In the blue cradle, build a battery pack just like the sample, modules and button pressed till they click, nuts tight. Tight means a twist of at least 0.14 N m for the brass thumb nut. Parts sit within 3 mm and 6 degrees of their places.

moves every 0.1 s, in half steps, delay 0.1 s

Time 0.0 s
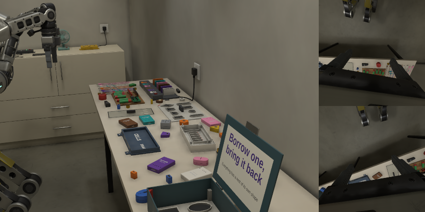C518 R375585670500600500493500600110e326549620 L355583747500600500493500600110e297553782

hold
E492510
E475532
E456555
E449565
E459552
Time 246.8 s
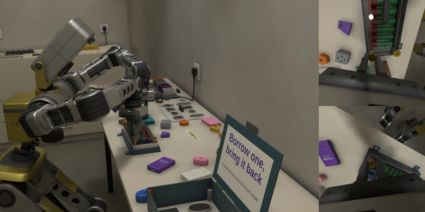C518 R469644592500600500420500561021e445589524 L475643647500600500400500501020e443584711

R500518500 L500518500
R500510500 L500516500
R500506500 L500512500
R500502500500502500500 L500508500
R500500500
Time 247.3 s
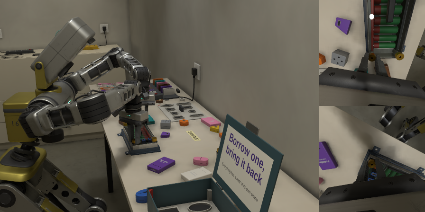C518 R469648592500600500421500561021e446590524 L475648647500600500400500498020e443586712

hold
hold
R500500500500530500500 L500502500500532500500
R500500500500566500500 L500502500500566500500
R500500500500592500500e494482504 L500502500500592500500e504510502
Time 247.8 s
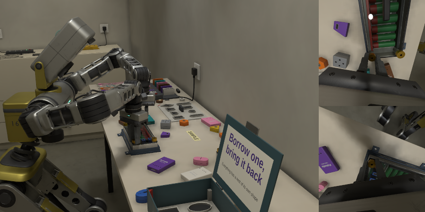C518 R469648592500600500432500573020e446590524 L475648647500600500401500514020e443586712

R500500500500610500500 L500502500500610500500
R500500500500618500500 L500502500500620500500
R500500500500620500500e492478504 L500502500500620500500e506516504
R500500500500620500500 L498502500500620500500
R500500500500618500500e492476506 L498502502500620500500
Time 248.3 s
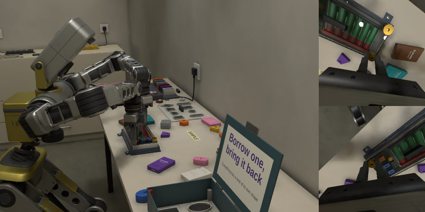C518 R469648592500600500529500596020e444585525 L475648647500600500462500593020e445590712

R500500500500618500500 L498502502500620500500
R500500500500620500500 L498502502500620500500e502514504
R500500500500620500500e490474508 L500502502500620500500
R500500500500620500500 L500502504500620500500
R500500500500620500500 L500502504502620500500
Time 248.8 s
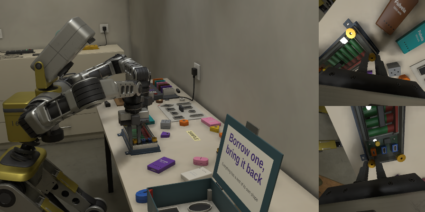C518 R469649591500600500599500516020e442579527 L475648647500600499567500574020e446594713

R500500500500620500500e486472513 L500502504502620500500e504512502
R500500500500620500500 L500502504502618500500
R500500500500620500500 L502502504502618500500
R500500500500620500500e485468519 L502502504502620500500e502510500
R500500500500620500500 L502502504500620500500
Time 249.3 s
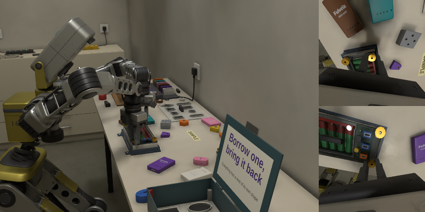C518 R469649592500600500557500418020e439572530 L475648647500600500596500472019e447599713

R500500500500618500500 L502502504500620498500
R500500500500618500500e483466525 L502502504502618498500e502508500
R500500500500620500500e485470525 L502502504502618498500
R500500500500620500500e491482514 L504502502500620498500
R500500500500620500500e496494504 L502502502500620500500
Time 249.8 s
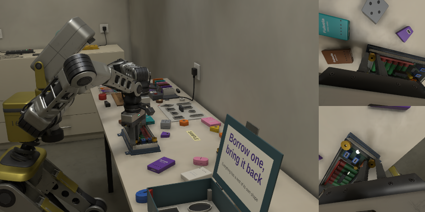C518 R469649592500600500451500413020e435563536 L475648647500600500516500401019e447601713

R500500500500616500500e504506494 L502502502500616500500
R500498500500600500500e508514488 L502502502500600498500
R500500500500576500510 L502502500500574498510
R500500500500516500508 L502502500500514500509
R500498500500454500500 L502500500500454500500
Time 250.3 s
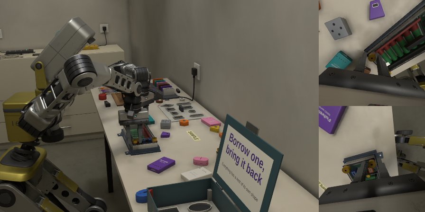C518 R469649592500600500403500478028e435564536 L475648647500600500439500421028e448604713

R500500498500410500500 L502500500500412500500e498490500
R500500500500390500500 L500500500500390500500
R500500500500382500500 L500500500500382500500
R502500500500380500500 L500500500500380500500e496486502
R500502500500380500500 L500498500500380500500
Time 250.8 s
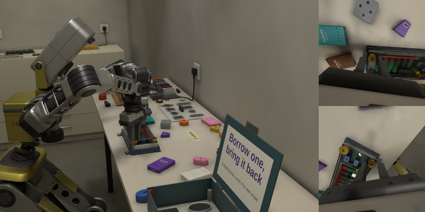C518 R469648592500600500455500411028e438570531 L475648647500600500521500402028e448602713

R500500500500380500500 L500498500500380500500
R500500500500380500500e512524490 L500500500500380500500e498488500
R502500500500382500500 L500500500500380500500
R500500500500382500500 L500500502500380500500
R500502500500380500500 L500500502500380500500e496486500
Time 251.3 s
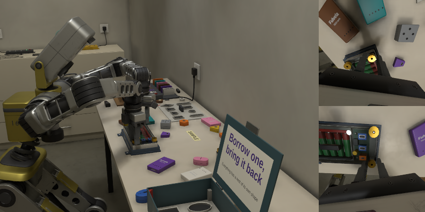C518 R469648592500600500560500420028e442578527 L475648647500600500597500477028e447599713

R500500500500380500500 L500500500500380500500
R500500500500380500500e506518496 L500500498500382500500
R500500500500380500500 L500502500500382500500e496484498
R500500500500380500500 L500500500500380500500
R500500502500382500500 L500498500500380500500
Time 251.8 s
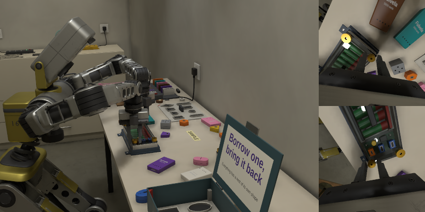C518 R469648592500600500598500520028e444584525 L475648647500600500564499577028e446595713

R500500500500382500500 L500500500498380500500e496486498
R500500500500380500500 L500500500498380500500
R500500500500380500500e504514498 L500500500500380500500
R500502500500380500500 L500500500500380500500
R500500500500380500500 L500500500500380500500e494480498
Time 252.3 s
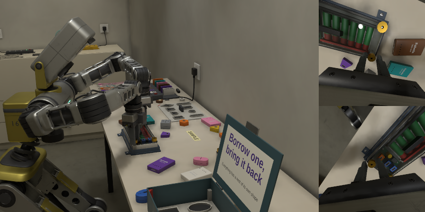C518 R470648592500600500525500597028e446590524 L475648647500600500458500591028e445591713

R500500500500380500500 L500500500500380500500
R500500500500384500500e504512500 L500500500500384500500
R500500500500400500500 L500500500500400500500
R500500500500420500500 L500500500500422500500
R500500500500454500500 L500500500500454500500
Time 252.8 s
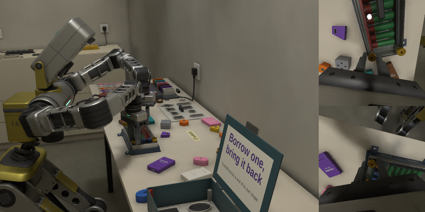C518 R469648592500600500430500572028e447594523 L475648647500600500401500512028e444587712

hold
hold
hold
R500500500500530500472 L500500500500532500472e498498502
R500500500500566500500 L500500500500566500500
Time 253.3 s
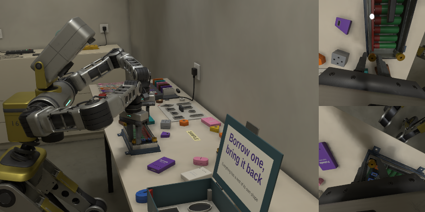C518 R469648592500600500423500564024e447595523 L475648647500600500400500501028e444586712

R500500500500594500500e496484502 L500500500500592500500
R500500500500610500500 L500500500500610500500
R500500500500618500500 L500500500500618500500e504516504
R500500500500620500500 L498500500500620500500
R500500500500620500500e494478504 L498500500500620500500
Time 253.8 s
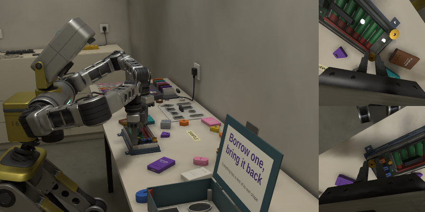C518 R470648592500600500508500600021e446592523 L475648647500600500443500582020e445590712

R500500500500618500500 L500500500500620500500
R500500500500618500500 L500500502500620502500e502512504
R500500502500620500500 L498500502500620500500
R500500502500620500500e494478506 L498500502500620500500
R500500502500620500500 L500500502502620500500
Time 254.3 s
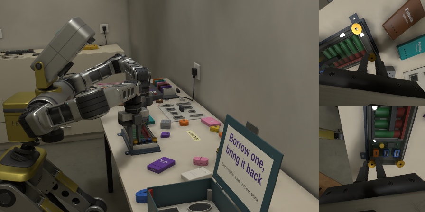C518 R469649592500600500593500537021e445587524 L475648647501600499549500587020e446594713

R500500502500620500500 L500500504502618500500
R500500502500620500500e490476506 L500500504502618500500e502508502
R500500502500620500500 L500500504502620500500
R500500502502620500500 L500500504502620500500
R500500502502620500500e490474508 L502500504500620500500e502510502
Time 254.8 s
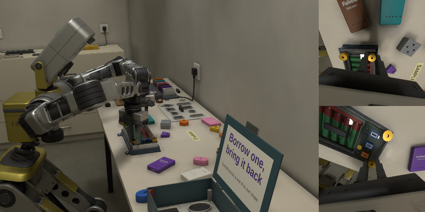C518 R469649592500600500574500432021e443581526 L475648647500600500600500494020e447598713

R500500502500620500500 L502500504500620500500
R500500502500620500500 L502500504500618500500
R500500500500620500500 L502500504502618498500e502510500
R500500500500620500500e485468517 L502500504500620498500
R500500500500618500500 L502500504500620498500
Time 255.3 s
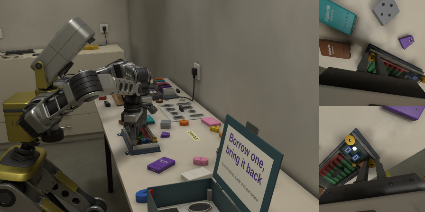C518 R469649592500600500471500404021e440574529 L475648647500600500538500407020e447601713

R500500500500618500500 L502500502500620500500e502504498
R500500500500616500500 L502498502500616500500
R500500500500602500500 L502498502500600498500
R500500500500576500510 L502498502500574498510
R500500500500514500507 L502498500500514500508
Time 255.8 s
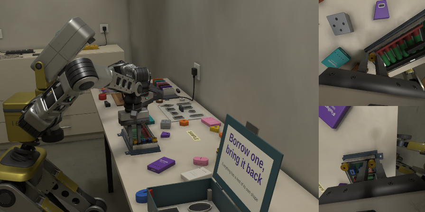C518 R469649592500600500403500475023e436566534 L475648647500600500441500419020e448603713

R500498500500452500500 L502498500500454500500
R500500500500410500500 L502498500500410500500e498488500
R500500500500390500500 L502498502500388498500
R500500500500382500500e513528481 L500500500500382500500
R500500500500380500500 L500502500500382500500
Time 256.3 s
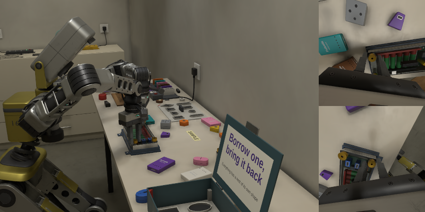C518 R469648592500600500436500423028e438570531 L475648647500600500499500400028e448602714

R500500500500380500500 L500500500500380500500e498486498
R500500500500382500500 L500500500500380500500
R500500500500382500500e510524488 L500500500500380502500
R502502500500380500500 L500500500500380500500
R500500500500380500500 L500500500500380500500e498484496
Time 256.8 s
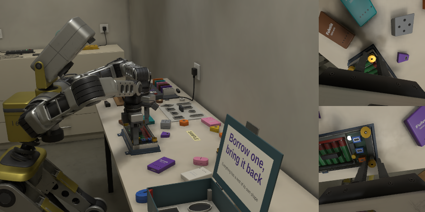C518 R469648592500600500541500409028e441577527 L475648647500600500589500455028e447600714

R500500500500380500500 L500500500500380500500
R500500500500380500500e506520492 L500500500500380500500
R500502500500382500500 L498500500500380500500
R500500500500382500500 L500500500500380500500e496482498
R500500500500380500500 L500500500500382500500
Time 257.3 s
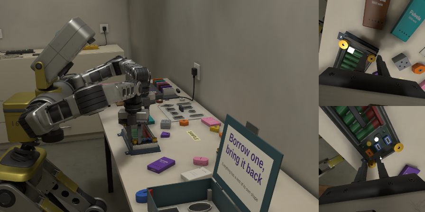C518 R469649592500600500600500508028e444585525 L475648647500600500572500570028e446595713

R500500500500380500500e506518496 L500500500500382500500
R500500500500380500500 L500500500498380500500
R500500500500380500500 L500500500498380500500e496484498
R500500500500380500500 L500500500500380500500
R500500500500380500500e504514498 L500500500500380500500
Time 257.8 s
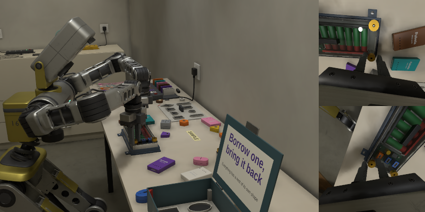C518 R470648592500600500545500589028e446590524 L475648647500600500479500598028e445592713

R500502500500380500500 L500500500500380500500
R500500500500380500500 L500500500500380500500e494480496
R500500500498384500500 L500500498500384500500
R500500500500400500500 L500498500500400500500
R500500500500420500500e502506500 L500500500500420500500
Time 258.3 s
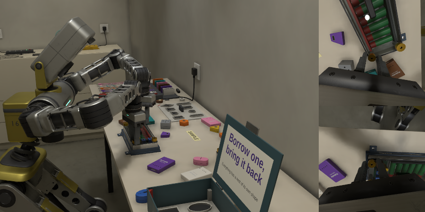C518 R469648592500600500442500581028e447594523 L475648647500600500404500527028e444588712

R500500500500454500500 L500500500500454500500
hold
hold
hold
R500500500500532500472 L500500500500532500472
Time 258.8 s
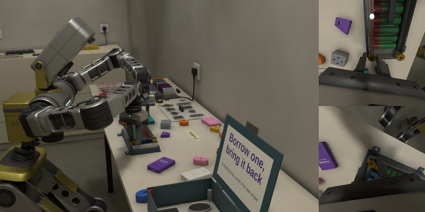C518 R469649592500600500421500562028e447595523 L475648647500600500400500498028e444586712

R500500500500566500500 L500500500500566500500e500506504
R500500500500592500500 L500500500500592500500
R500500500500610500500e496482504 L500500500500608500500
R500500500500618500500 L500500500500618500500
R500500500500620500500 L500500500500620500500e504516504
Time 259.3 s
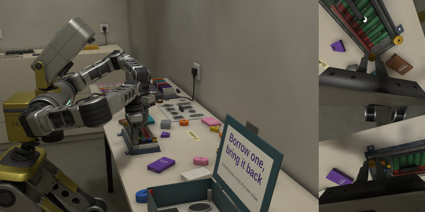C518 R470649592500600500485500599020e447593523 L475648647500600500426500567021e444589712

R500500500500620500500 L500500500500620500500
R500500500500620500500e494480504 L500500502500620500500
R500500500500620500500 L498500502500620500500e502512502
R500500500500620500500 L498500502500620500500
R500500500500620500500 L498500502500620500500
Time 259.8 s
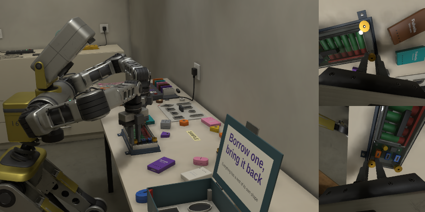C518 R470649592500600500583500556020e445588524 L475648647500600500528500596021e445593713

R500500502500620500500e492476506 L500500502500620500500e504512502
R500500502500620500500 L500500502502620500500
R500500502500620500500 L500500502502618500500
R500500502500618500500 L500500502500618500500e502510500
R500500502500618500500e490474508 L500500504500620500500
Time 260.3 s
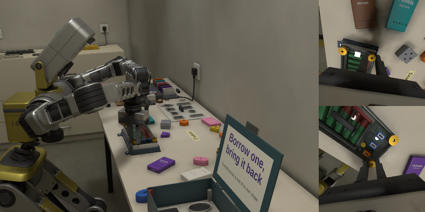C518 R469649592500600500587500450020e443583525 L475648647500600500599500516021e447597713

R500500502500620500500 L500500504500620500500
R500500500500620500500 L500500504502620500500
R500498500500620500500e488472510 L500500504502620500500e502508500
R500498500500620500500 L502500502500620500500
R500498500500620500500 L502500502500620498500
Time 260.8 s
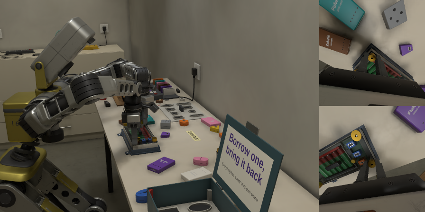C518 R469649592500600500493500400020e441576528 L475648647500600500557500418021e447600713

R500498500500620500500e487468519 L502500502500618498500e500508500
R500498500500620500500 L502500502500618498500
R500498500500616500500 L502500502500616500500
R500498500500600500500 L502500502500602500500
R500498500500574500510 L502500502500574498510e498498502
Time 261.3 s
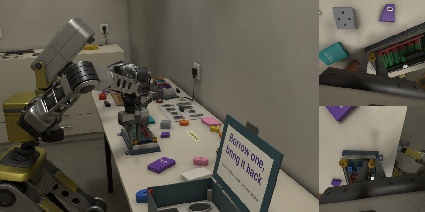C518 R469649592500600500408500461020e437568532 L475648647499600500454500411021e448603713

R500498500500514500509 L502500502500514498507
R500498500500454500500 L502500500500454500500
R500502500500412500500e511522486 L500500498500412500500
R500502500500390500500 L500500500500390500500
R500500500500382500500 L500500500500382500500
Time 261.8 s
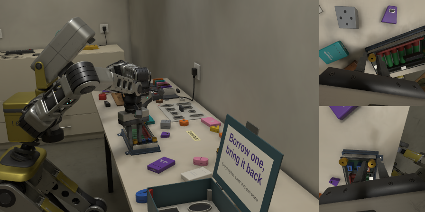C518 R469649592500600500420500439029e437568532 L475648647500600500476500403028e448603713

R500500500500380500500 L500500500500380500500e498488500
R500500500500380500500 L500500500500380500500
R500500500500380500500 L500498500500380500500
R500500500500380500500e508522492 L500500500500380500500e496486500
R500500500500380498500 L500500500500380500500
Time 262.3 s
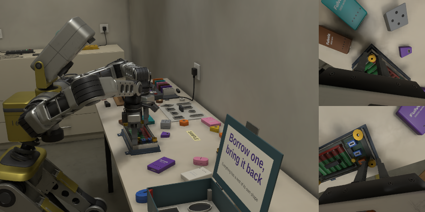C518 R469648592499600500531500405029e442578527 L475648647500600500584500446028e447600713

R500500500500380498500 L498500500500380500500
R500502500500382500500 L500500500500380500500e496484500
R500500500500382500500 L500500500500382500500
R500500500500380500500e508518496 L500500500500382500500
R500500500500380500500 L500500500500380500500
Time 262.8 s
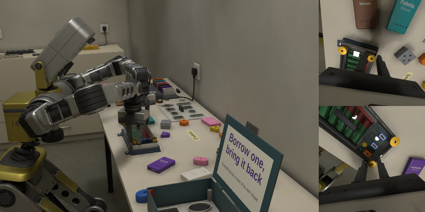C518 R469648592500600500597500475029e444583525 L475648647500600500591500542028e446597713

R500500500500380500500 L500500500500380500500
R500500500500380500500 L500500500500380500500e496486498
R500500500500380500500e504516498 L500500500500380500500
R500500498500380500500 L500498500500380500500
R500500500500380500500 L500500500498380500500e496484498
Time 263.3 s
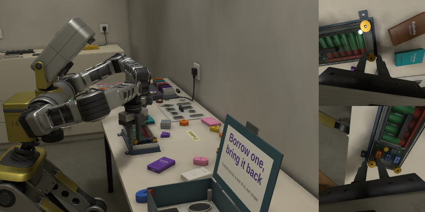C518 R469648592500600500564500577029e445589524 L475648647500600500501500600028e445593713

R500500500500382500500 L500500498498380500500
R500500500500382500500 L500500500500380500500
R500502500500380498500e504512500 L500500500500382500500e494482496
R500500500500382498500 L500500500500384500500
R500500500500398500500 L498500500500398500500
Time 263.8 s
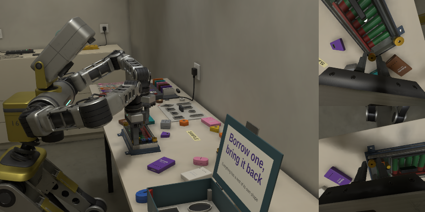C518 R469649592500600500459500591029e447594523 L475648647500600500411500545028e444589712

R500500500498422500500 L500500500500420500500
R500500500498456500500 L500500500500456500500
R500500502500484500500 L500500500500484500500
hold
R500500500
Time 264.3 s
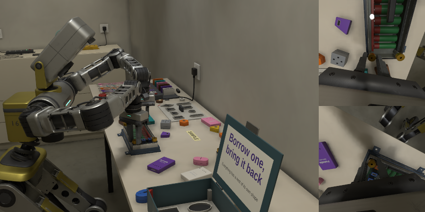C518 R470648592500600500421500561029e447596523 L475648647500600500400500498028e444587712

R500500500500506500472 L500500500500506500472
R500500500500532500500 L500500500500532500500e500498498
R500500500500562500500e496486500 L500500500500564500500
R500500500500590500500 L500500500500592500500
R500500500500610500500 L500500500500610500500
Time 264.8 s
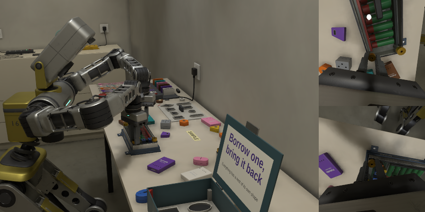C518 R470649592500600500445500583020e447595523 L475648647500600500405500530020e444587712

R500500500500618500500e494482502 L500500500500618500500e504516504
R500500500500620500500 L500500500500620500500
R500500500500620500500 L500500500500620500500
R500500500500620500500e494482502 L500500502500620500500e504512502
R500500500500620500500 L500500502500620500500
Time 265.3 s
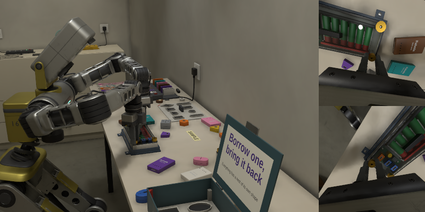C518 R470649592500600500550500587020e446591524 L475648647500600500484500599020e445592713

R500500500500620500500 L498500502500618500500
R500500500500620500500e492478502 L498500502500618500500e502512502
R500500500500620500500 L500500502500620500500
R500500500500620500500 L500500502500620500500
R500500502500620500500e492476506 L500500502500620500500e502512500
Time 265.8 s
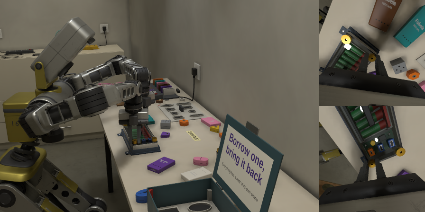C518 R469649592500600500598500482020e444584525 L475648647500600500588500548020e446597713

R500500502500620500500 L500500502500620500500
R500500502500620500500 L500500502500620500500
R500500500500620500500 L500500502500620500500e502508500
R500498500500618500500 L500498502500620500500
R500498500500618500500e488470512 L500498502500620500500
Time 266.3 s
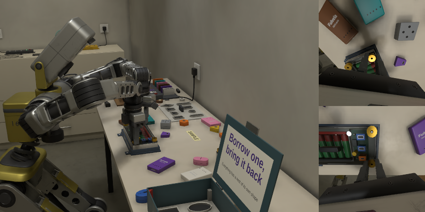C518 R469649592499600500537500407020e442579527 L475648647500600500587500451020e447599713

R500498500500620500500 L500498502500620500500
R500498500500620500500 L500498502500620498500
R500498500500620500500 L500498502500618498500e500506502
R500498500500620500500 L500498502500618500500
R500498500500616500500e485466523 L500498502500616500500
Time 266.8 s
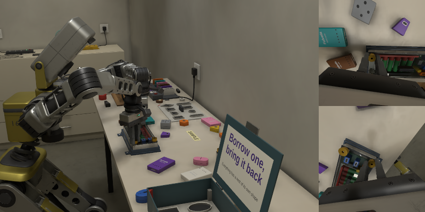C518 R469649592500600501432500426020e439572530 L475648647500600500494500400019e448602713

R500498500498602500500 L500498502500602500500
R500498500498576500510 L500498502500576500510
R500498500500520500508 L500498502500522500509
R500500500500466500500 L500498502500466500500e498490500
R500502500500422500500 L500500500500422500500
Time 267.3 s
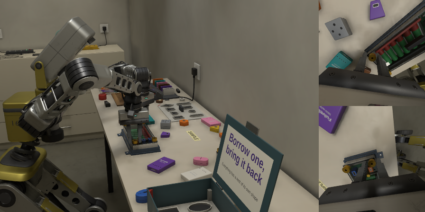C518 R470648592500600500403500475028e436566534 L475648647500600500440500420028e448604713

R500500500500396500500 L500500500500396500500
R500500500500386500500 L500500500500386500500e498490500
R500500500500384500500 L500500500500384500500
R500500500500384500500e510524488 L500500500500384500500
R500500500500384498500 L500500498500384500500e496486502
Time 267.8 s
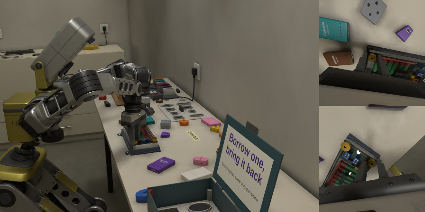C518 R470648592500600500477500403028e440575529 L475648647500600500544500410028e447601714

R500500500500384498500 L500500498500384500500
R500500498500384500500 L500500500500384500500
R500500500498382500500 L500500500500382500500e496488502
R500500500500382500500 L500500500500382500500
R500500500500384500500e508520494 L500500500500384500500
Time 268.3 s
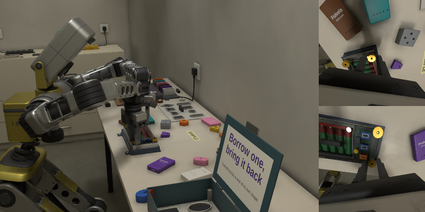C518 R469648592500600500576500436028e443582526 L475648647500600500600500498028e447598713

R500502500500384500500 L500500500500384502500
R500500500500384500500 L500500500500384500500e498488498
R500500500500384500500 L500500500500384500500
R500500500500384500500e506516498 L498500500500384500500e494482500
R500500500500384500500 L500500500500384500500
